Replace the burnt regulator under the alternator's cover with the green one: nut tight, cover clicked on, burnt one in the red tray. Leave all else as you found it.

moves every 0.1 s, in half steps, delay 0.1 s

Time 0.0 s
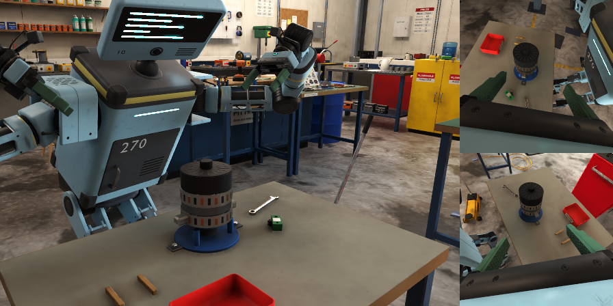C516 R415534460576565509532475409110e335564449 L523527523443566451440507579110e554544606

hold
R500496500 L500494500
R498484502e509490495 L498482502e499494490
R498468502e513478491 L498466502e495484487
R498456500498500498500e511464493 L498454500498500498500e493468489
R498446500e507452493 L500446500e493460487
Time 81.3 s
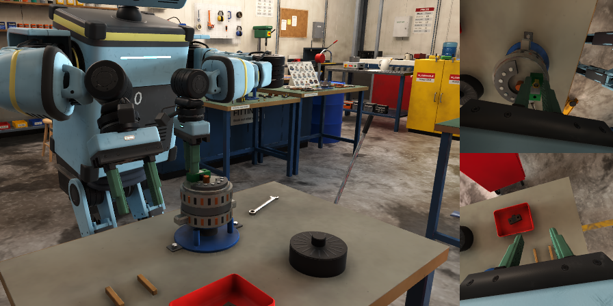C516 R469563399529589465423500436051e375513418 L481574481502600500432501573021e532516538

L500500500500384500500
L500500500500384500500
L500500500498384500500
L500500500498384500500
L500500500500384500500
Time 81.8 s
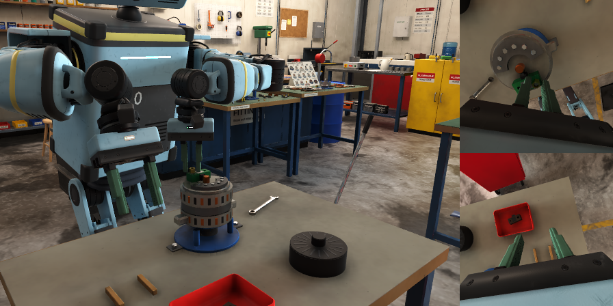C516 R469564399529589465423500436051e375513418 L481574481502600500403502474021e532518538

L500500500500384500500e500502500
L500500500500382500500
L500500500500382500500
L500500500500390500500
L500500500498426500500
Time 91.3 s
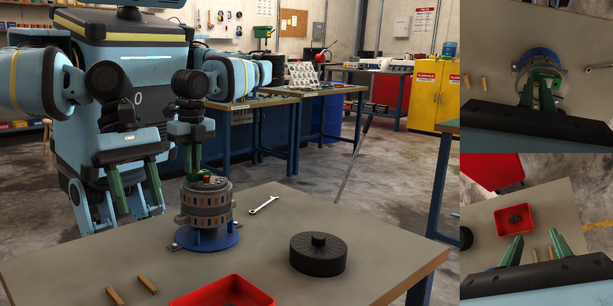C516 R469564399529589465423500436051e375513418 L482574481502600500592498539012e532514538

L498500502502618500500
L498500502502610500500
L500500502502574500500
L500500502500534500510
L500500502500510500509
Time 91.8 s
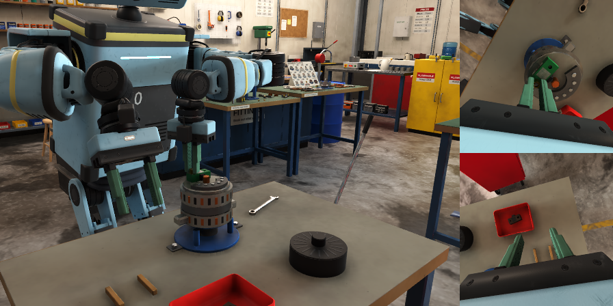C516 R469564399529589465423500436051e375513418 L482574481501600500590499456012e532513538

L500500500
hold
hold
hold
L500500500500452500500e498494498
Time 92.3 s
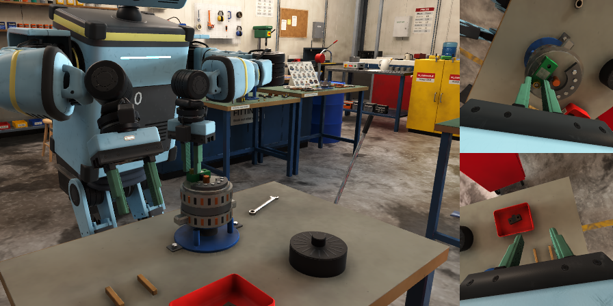C516 R469564399529589465423500436051e375513418 L481574481501600500588499452021e532513538

L500500500500404500500
L500500500500386500500
L500500500500386500500
L500500500500384500500
L500500500500382500500
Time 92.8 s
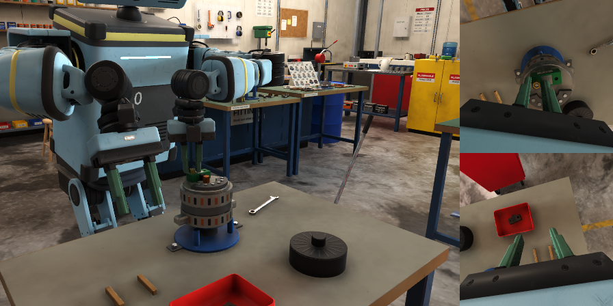C516 R469564399529589465423500436051e375513418 L481574481502600500593498536021e532513538

L500500500500384500500
L500500500498384500500
L500500500498384500500
L500500500500384500500
L500500500500384500500e500500500
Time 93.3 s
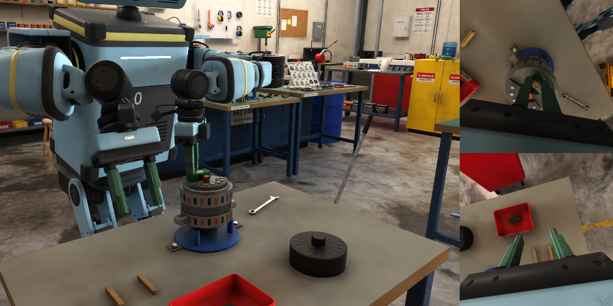C516 R469563399529589465423500436051e375513418 L481574481502600500501500600021e532515538

L500500500500382500500
L500500500498384500500
L500502500498384500500
L500500500500384500500
L500500500500382500500
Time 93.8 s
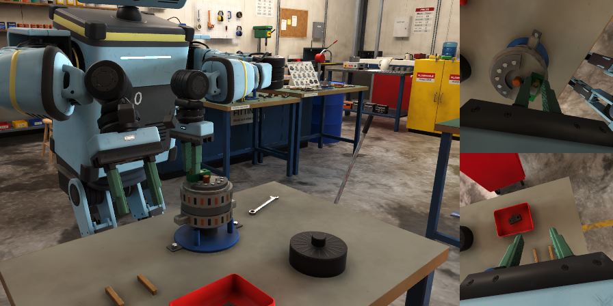C516 R469563399529589465423500436051e375513418 L481575481502600500412501548021e532517538

L500500500500382500500
L500500500498384500500
L500500500498384500500e502500500
L500500500500384500500
L500500500500384500500
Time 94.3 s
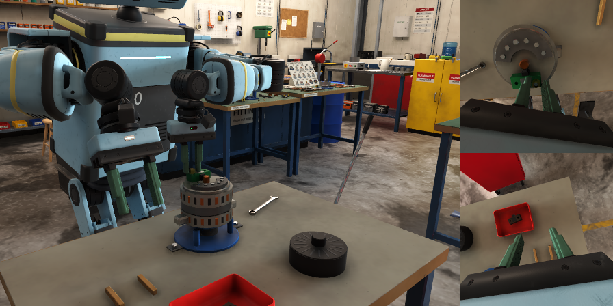C516 R469564399529589465423500436051e375513418 L481575481502600500417502445021e532518538

L500500500500384500500
L500500500500384500500
L500500500500390500500
L500500500498426500500
L500500500500464500479
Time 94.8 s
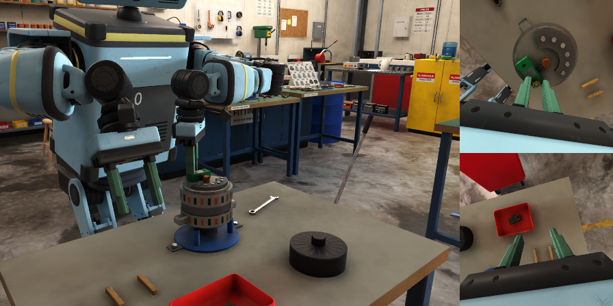C516 R469563399529589465423500436051e375513418 L481575481502600500497500400021e531520538

L500500500500488500500
hold
hold
hold
hold
L500500500500544500500
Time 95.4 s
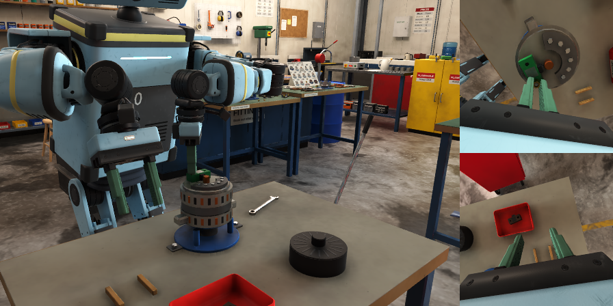C516 R469564399529589465423500436051e375513418 L481574481502600500502500400012e531520538

L500500500500588500500
L500500500500604500500
L500500500500606500500
L500500500500606500500
L500500500500606500500
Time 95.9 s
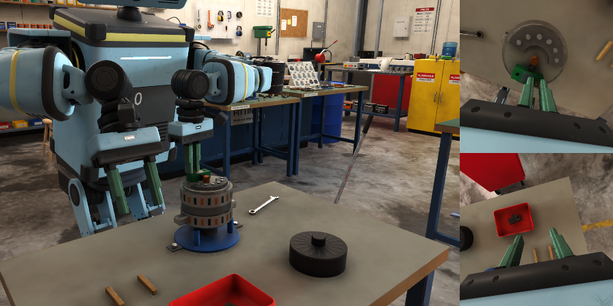C516 R469563399529589465423500436051e375513418 L482574481502600500423501437012e532519538

L500500500502606500500
L500500500502606500500
L500500500500606500500
L500500500500606500500
L500500500500606500500
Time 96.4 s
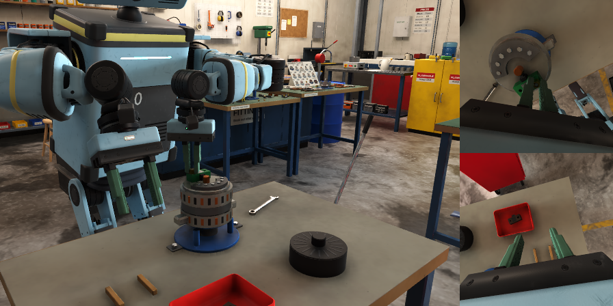C516 R469563399529589465423500436051e375513418 L482575481502600500404501529012e532517538

L498500500500606500500
L498500500500606500500
L498500500500606500500
L498500500502606500500
L498500500502602500500
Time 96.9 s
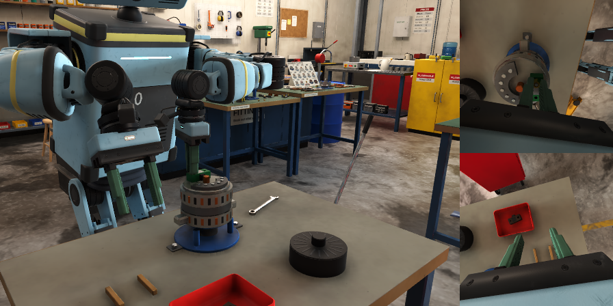C516 R469564399529589465423500436051e375513418 L482575481502600500462501593012e532516538

L498500500500586500500
L498500500500566500500
L498500500500558500500
L498500500500556500500
L498500502502556500500
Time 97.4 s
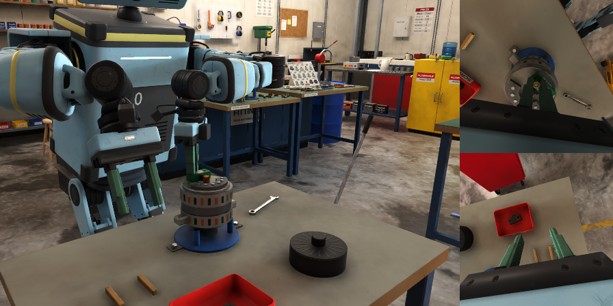C516 R469563399529589465423500436051e375513418 L482575481502600500531500595012e532515538

L498500502502556500500
L498500502502556500500
L498500502500554500500
L500500500500496500500
hold
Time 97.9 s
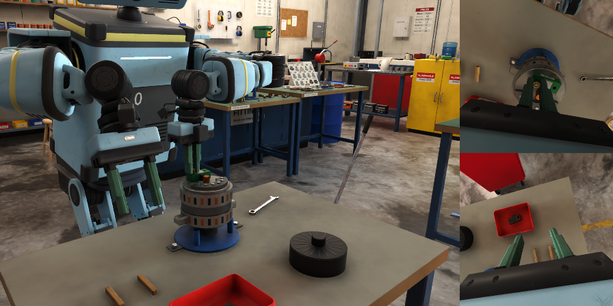C516 R469564399529589465423500436051e375513418 L482575481502600500569499572012e532515538

hold
hold
hold
L500500500500498500512
hold
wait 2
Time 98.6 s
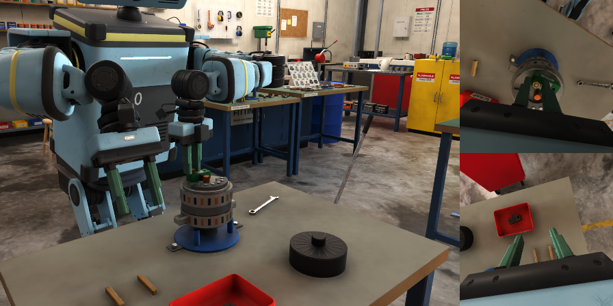C516 R469563399529589465423500436051e375513418 L482575481502600500561499579024e532515538

L500498500500498500500
L502482502500494500500
L506462505500486500500
L516464516500460500500
L529482527500428500500
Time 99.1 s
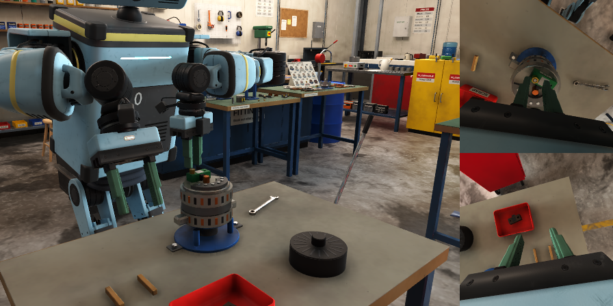C516 R469563399529589465423500436051e375513418 L482569482502600500554499584024e532513539

L536496534500410500500
L538500535500404502503
L538500536500400502500
L538500536500400500500
L538500536500400500500e525496545
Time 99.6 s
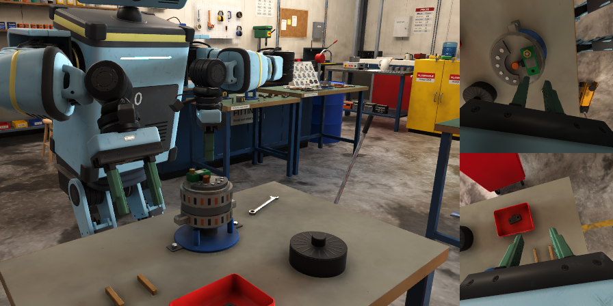C516 R469564399529589465423500436051e375513418 L492568491501600500471500596027e540512549

L538502536500400500500e525494547
L538500536500400500500
L538500538500402500500
L538500538500402502500
L538500536500400502500
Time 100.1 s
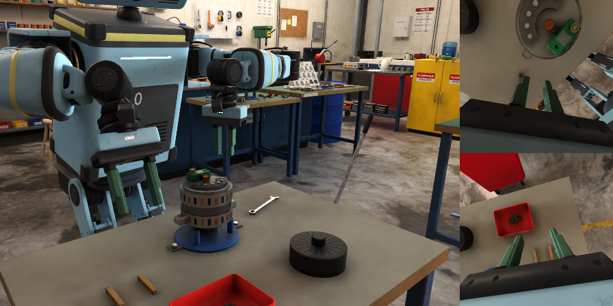C516 R469564399529589465423500436051e375513418 L503568501501600500406501535027e547512562

L538500536502400500500
L538500536502400500503e515496550
L538502536500400500500e512494552
L538500536500402500500e510498553
L540500537500402500500e508500553
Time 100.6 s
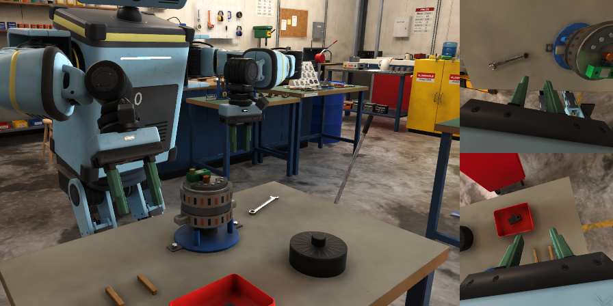C516 R469563399529589465423500436051e375513418 L514568512501600500421500438030e552512579

L540502537500400500500e508500553
L538504536500400502500e506502553
L538504536502400502500e502504553
L538508536502400500500e500504550
L538516536502402500500e498506550
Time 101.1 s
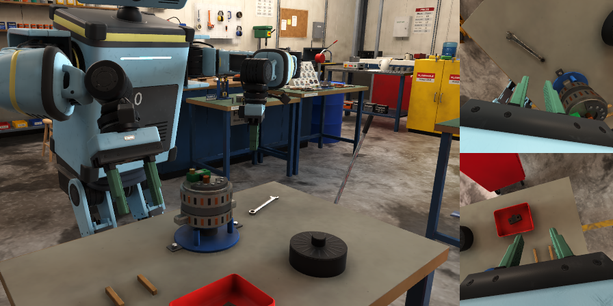C516 R469563399529589465423500436051e375513418 L523569521500600500493500400030e553513591

L538530536500402500500e498514550
L538538536500402500500e496516550
L532566534502412500500
L527590525500430500503
L518606518500450500500
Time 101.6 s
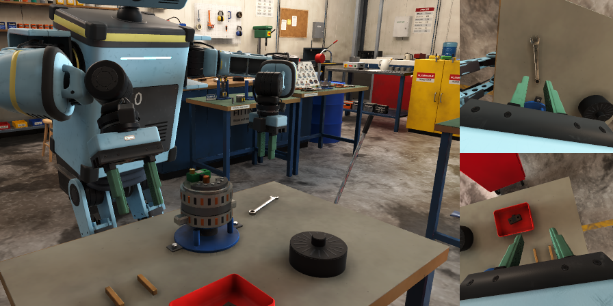C516 R469563399529589465423500436051e375513418 L533581530500600500571500430030e552517604

L511606511500468500500
L506586505500484500500
L502562502500492500503e497520494
L500532502500496500503
L500510500
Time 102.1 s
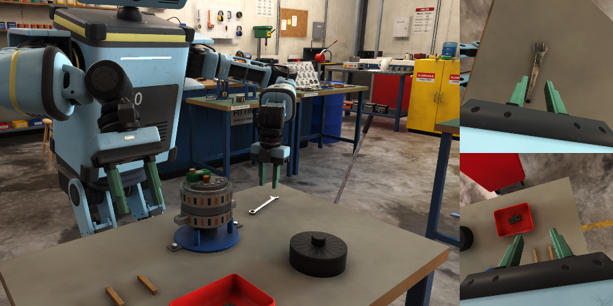C516 R469563399529589465423500436051e375513418 L535604533500600500585500448033e551527605

hold
hold
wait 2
L491520491498508500500
L484542482498512500500
L484556480500512500500
